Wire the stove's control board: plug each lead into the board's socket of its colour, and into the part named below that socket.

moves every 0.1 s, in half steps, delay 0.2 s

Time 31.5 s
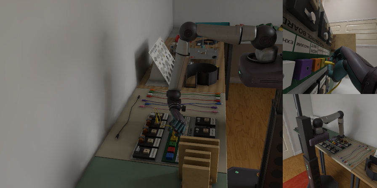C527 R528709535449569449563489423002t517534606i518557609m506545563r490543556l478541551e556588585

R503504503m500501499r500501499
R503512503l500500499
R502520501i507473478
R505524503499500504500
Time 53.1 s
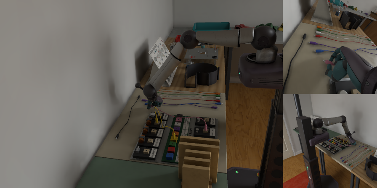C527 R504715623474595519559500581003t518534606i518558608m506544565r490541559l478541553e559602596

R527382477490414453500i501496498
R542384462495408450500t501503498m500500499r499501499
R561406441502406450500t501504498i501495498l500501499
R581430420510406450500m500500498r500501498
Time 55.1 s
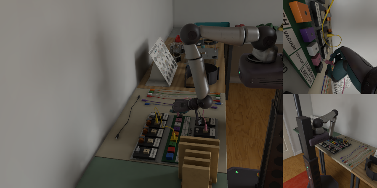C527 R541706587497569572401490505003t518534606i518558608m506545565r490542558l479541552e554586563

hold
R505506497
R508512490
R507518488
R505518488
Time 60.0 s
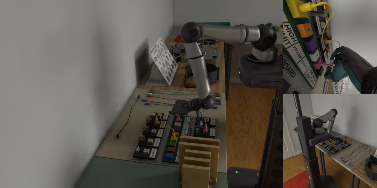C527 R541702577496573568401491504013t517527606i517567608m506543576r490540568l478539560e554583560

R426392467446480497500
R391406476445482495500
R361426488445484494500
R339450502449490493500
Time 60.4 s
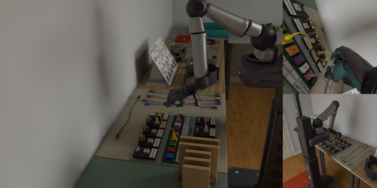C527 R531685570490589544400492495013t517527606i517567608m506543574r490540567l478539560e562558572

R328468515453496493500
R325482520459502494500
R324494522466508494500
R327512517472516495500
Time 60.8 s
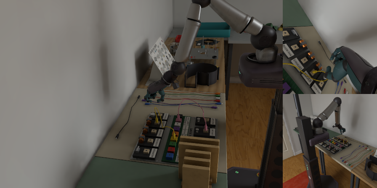C527 R504677569493599516400494492013t517527606i517567608m506543574r490540567l478539560e570548585

R333532508477522498500
R353556492483524498500
R381580479487526499500
R415594466492526500500
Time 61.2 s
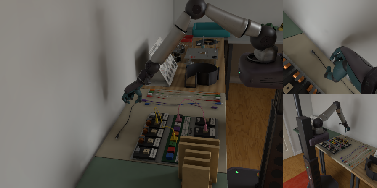C527 R474680572498600499400498503013t517527606i517567608m506543574r490540567l478539560e562559576

R444600461496526501500
R467594461496524501500
R480584464498520500500
R491562471498514500500
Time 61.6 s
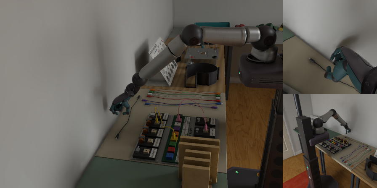C527 R460696567499600494402500518013t517527606i517567608m506543574r490540567l478539560e554584554

R497534482
hold
hold
hold
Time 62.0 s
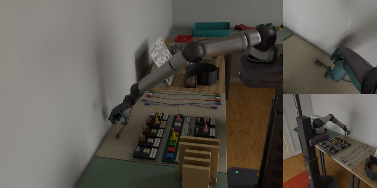C527 R457706562499600493403500526013t517527606i517567608m506543574r490540567l478539560e555601546

R497536488483502504500
R490570476465502509500
R487586474456504513500
R486570479460504514500
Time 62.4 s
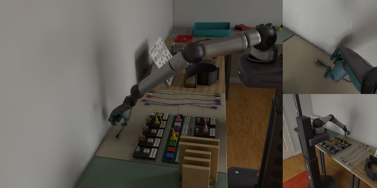C527 R457709561497599488404500526013t517527606i517567608m506543574r490540567l478539560e555603546

R491546488474502511500
R497530495
hold
R504506499498500500500
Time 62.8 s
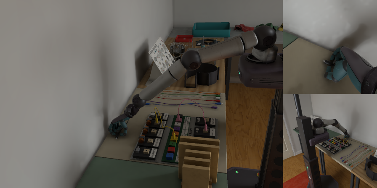C527 R454721556491594468404500528013t517527606i517567608m506543574r490540567l478539560e556617561

R504502501
Rt500500501
hold
Rt500504501i500495500
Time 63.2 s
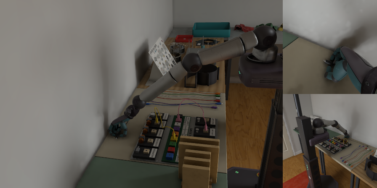C527 R454722556490594467404500528013t517527606i517567607m506543574r490540567l478539560e557621562

hold
R504500501t500505500
Ri501495500
Ri501495500
Rt500502500
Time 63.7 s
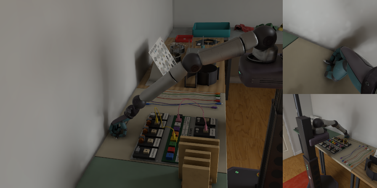C527 R454722556490594467404500528008t518530606i518562608m506543574r490540567l478539560e557621562

Rt500502500i500495500
Rt500500499i500499499
Rt500503499i500496498m500500498r500500497l501500498
Rt500506497i501494496m500500497
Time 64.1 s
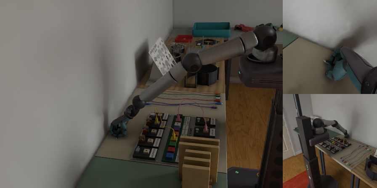C527 R454722556490594467404500528004t518532606i519558608m506543574r490540567l478539560e557621562

Rm500500497r500500497l501500497
Rt500507497i501492497m500500497r500500497l501500497
Rt500505498i501493498m500500497
Rt500506498i501493497m500500497r500500497l500500498
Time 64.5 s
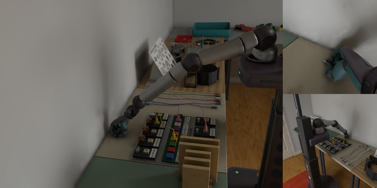C527 R454722556490594467404500528002t518534605i518558607m506543572r490540564l479539558e557621562

R505494503m500500497r500500497l500500498
R507474504m500500497l500500498e490464494
R509450504i502492496m500500497r499500497l500501498e483428498
R516422504500502500500t501504498i501495498m500500497l500501498
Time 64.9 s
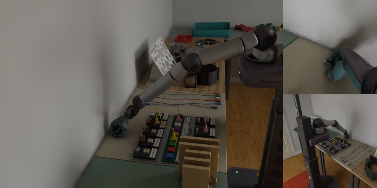C527 R454722556490594467404500528002t518534606i518557608m506543568r491540561l479539555e556621562

R526410506499506496500t501502499i501497499m500501498r499501498
R547400507499520488500l500501499
R568396509499534480500t500503498i500496498r500502500
R600394518498554469500t500504498i500494497r500502499l500501499
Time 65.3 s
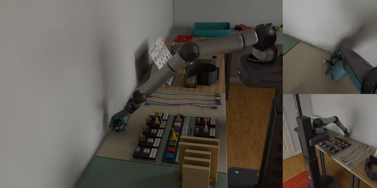C527 R456712557490594467404500529002t518534606i519558608m506544564r490540558l479540552e553604563

R625396530494568462500t500505497m500501499
R649404540489582457500i501493496
R664418545485588456500t501506497i502492496r500501499e566436363
R675440548476592456500t501507497e558446405
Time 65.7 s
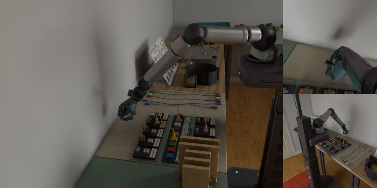C527 R471695558496594467416515553002t518534606i518558608m506545564r490542557l478541551e557579544

R681456545471594460500
R681470545468594463500
R680480543467594467500t501507496e523448502
R678490541466594474500e515452519
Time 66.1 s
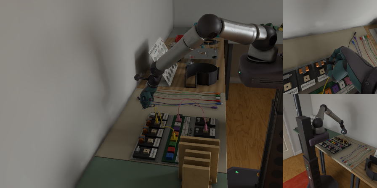C527 R500683565499590456461540583002t518534606i519557608m506545563r490543556l478541551e567567526

R678496541469594477500e508456531
R677500539474592480500e503460536
R677502539478590479500e498470540
R677504539483588475500e492484541
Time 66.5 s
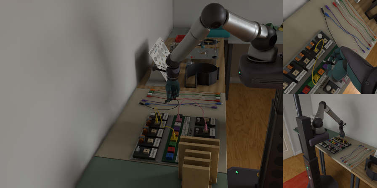C527 R531680572484581443516559579002t518534606i520557608m506545563r490543556l478541551e571557529

R673506540486586470500e482500544
R672508543486582462500e470516551
R651508542483580457500e458540554
R554508532477578452500e456564538
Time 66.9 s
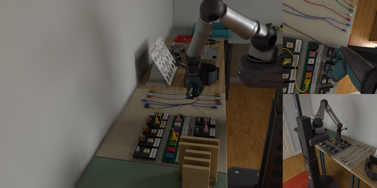C527 R560681578464578448561561550002t518534606i520557608m506545563r490543556l478541551e570553536

R443508521470576448500e454578537
R365516512461574444500e449590560
R347528508453572444500e447598600
R366546507446570450500e452610636
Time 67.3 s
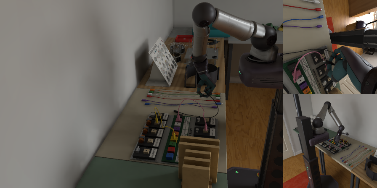C527 R573683584462581456589545506002t518534606i520557608m506545563r490543556l478541551e563562544

R388562506444568459500e465622653
R419576504447562470500e482622649
R443584502453552479500e497620625
R468582502468534489500
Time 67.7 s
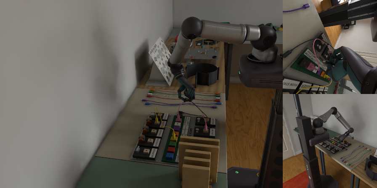C527 R549690585468578447590509458002t518534606i520557608m506545563r490543556l478541551e554580563

R484572500483518498500
R494548500494508501500t501508497i501491496
Rt500506497i500492496
R500506500t500504498i500494497
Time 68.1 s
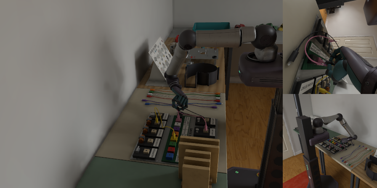C527 R541703585462570439578489438002t518534606i520557608m506545563r490543556l478541551e555598581

Rt501503499i500495498
Rm500499501r500500501l501500501
hold
Rm500499502
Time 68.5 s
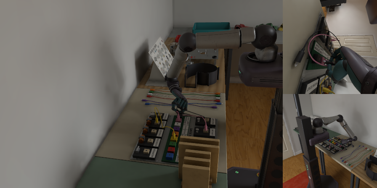C527 R540706585460569439577489437002t517534606i518557608m506545563r490543556l478541551e555601582

hold
hold
R506506507
R509512512
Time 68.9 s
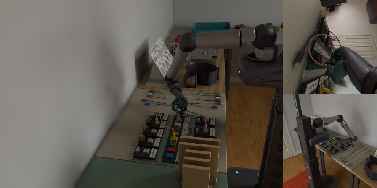C527 R540706585460569440577489437002t518533607i518557609m506544565r490543557l479541552e555601582

R512518514
R509518510
R508512508
R508506506
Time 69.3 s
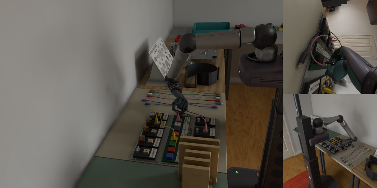C527 R541708586460569439577489437002t518533607i518557609m506544565r490543557l479541552e555602584

R513500509t500505497r500499501
R516500513i501494497m500500499r500499500
Rt501506497i501493496m500501499r500500499
Rt502507497i502492496m500501498l500500499
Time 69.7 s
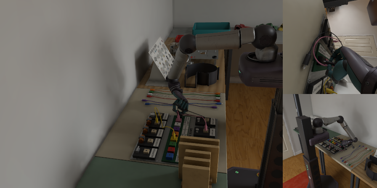C527 R542709587460569439577489437002t517533607i518557609m506544565r490543557l479541552e556604585

Ri502491495
Rt502508496
hold
Ri501491495r499501499
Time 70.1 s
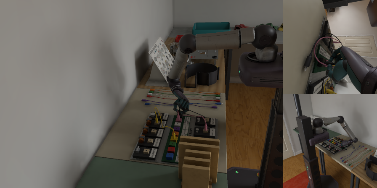C527 R543709589460569439577489437002t517534606i519557608m506545563r490543557l478541551e556604586

Rt503516491i503484490m500500501r499500500l500500501
R503500503t504524484i505477482r500500501
R503502503t505527481i506475480
Ri506475479r500500499l500500499
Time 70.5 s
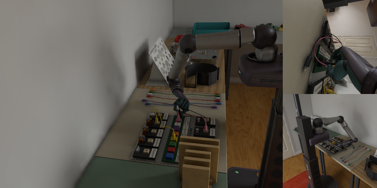C527 R543709589460569439577489437002t517534606i518557608m506545563r490543556l478541551e556604586

R503510503t505527481m500500499
R505518503i507474479
R505522503498500500500
R505524503497500503500
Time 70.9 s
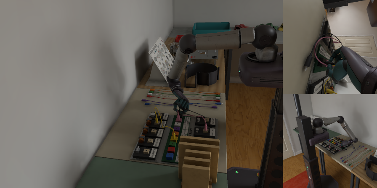C527 R543710589460569439577489437002t517535606i518557609m506545564r490543556l478541551e556604586

R502520501499500502500
R502514500507500496500
hold
R502512500503500497500
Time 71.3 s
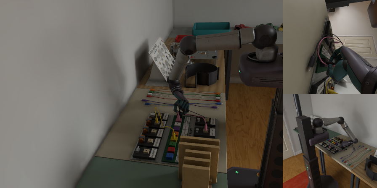C527 R543712589460567438577489438001t515535606i518558609m506545563r490542556l478541551e557607588

R504510499498500500500
R504504501
R504502499
R504498499
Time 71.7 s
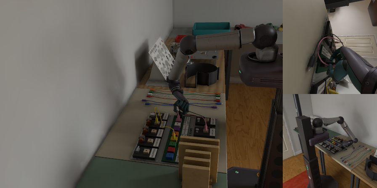C527 R543712589461570440577489437001t515536605i518558609m506545563r490543556l478541551e556606587

hold
hold
Rt506526481i507473478r500501500
Rt506523485i506476481m500500501r500500501l500500501
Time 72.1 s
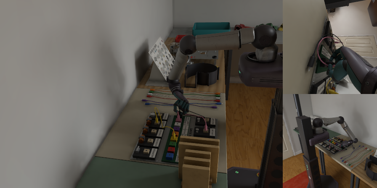C527 R543712589461570440577489437001t515535606i518558609m506545563r490542556l478541551e556605587

R504500501t504512494i503489491m500499505r500498503l501500501
Rt503497500i500504497m500501507r500498505l501499504
Rt502492501i499509499m500499509r500498509l501498507
Rt502491501i497510500m500499507r500499508
Rt501491501i498507501r500500507
R500500498i499502500m500500503r500500504l500500502
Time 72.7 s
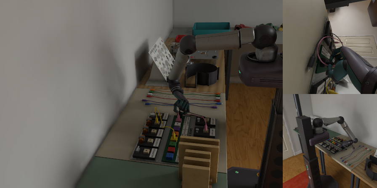C527 R544712589461569440577489437005t517533606i519561607m506545570r490541561l478540555e556606587

Rt500499500m500500503r500501503
R502488501t500502500i500499500e498496490
R506468509504496499500
R511444518515486492500
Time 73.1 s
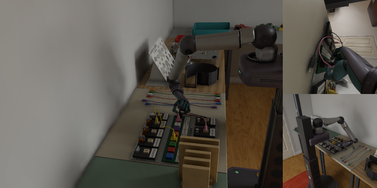C527 R544712589461569440577489437016t518524607i517567608m506543574r490540568l478539559e557606587

R513428526529468482500m500500499r500500499
R510414532545450474500r500500498
R507402537557436473500e487440367
R488394551566428477500
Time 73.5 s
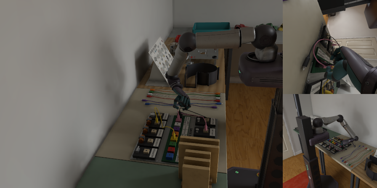C527 R546704592468575442581490443013t518527607i517567608m506543576r490541568l478539559e555599581

R464396561570420482500r500499499
R432424573568414493500
R405468580562410501500
R402524577554406509500
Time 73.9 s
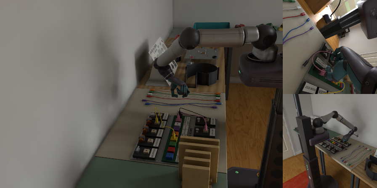C527 R545688601500595467597492477013t518527607i517567608m506543575r490541567l478539559e553590559

R415570565545404515500e517582428
R438598549534406520500e522586424
R456602538526412522500
R467596531518422520500
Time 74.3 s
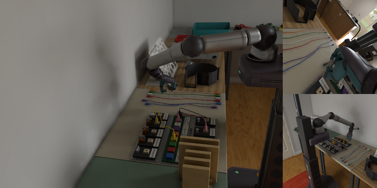C527 R530688615504600502596495529013t518527607i517567608m506543575r490540566l478539559e555597546

R475584525513434517500
R484562519507454513500
hold
R499514504
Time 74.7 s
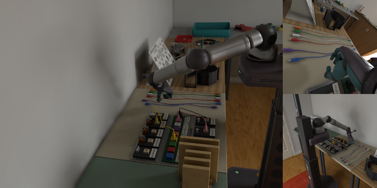C527 R522705621489598513572499570013t518527607i517567608m506543575r490540566l478539559e559609536

hold
hold
hold
hold
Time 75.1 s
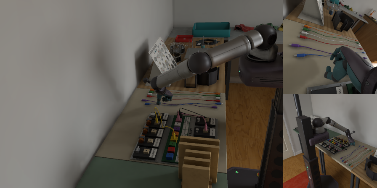C527 R521709623484598513564500577013t518527607i517567608m506543575r490540566l478539559e560611535

R524498512501474504500
R545498524503448505500
R564498531504430507500e497444486
R571498534504428509500
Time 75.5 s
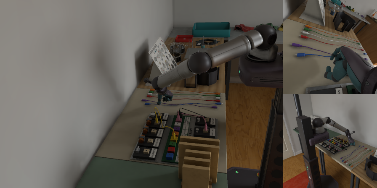C527 R522710624482598512558500581013t518527607i517567608m506543575r490540566l478539559e560611534

R573502537504428509500
R573504537504428509500
R569506534502426510500e477398731
R561508530501424512500e502440733
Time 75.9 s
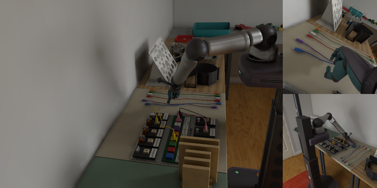C527 R534710629474596505519500598013t518527607i517567608m506543575r490540566l478539559e557597539

R557510529497422513500e521482711
R547510521497436511500
R530508511496462507500
R513504503
